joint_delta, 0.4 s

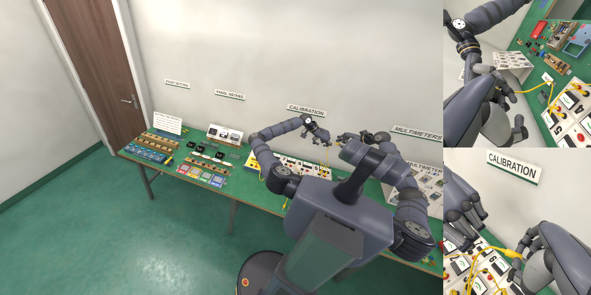R joints 75 16 -51 73 80 -68 17, 635 38 332, -18 44 -88, 80 59 13, 0, tips 18 36 106, 19 56 107, 7 45 63, -10 43 56, -22 42 51. L joints 80 46 -62 95 104 -64 -50, 580 123 325, 34 -16 -93, -1 98 -18, 11, tips 17 -28 107, 18 -66 108, 6 -44 74, -10 -40 66, -22 -39 59. Torso joints 719. Base. Camera -522 150 1040, 64 42 -64, 56 -82 3

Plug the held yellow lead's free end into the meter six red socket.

R485470497474534477480500t502518491i505480482m500500500r500500500l501499501 L490492535501542457324499t500500500i500501499m500500500r500500500l500500500 B500500500
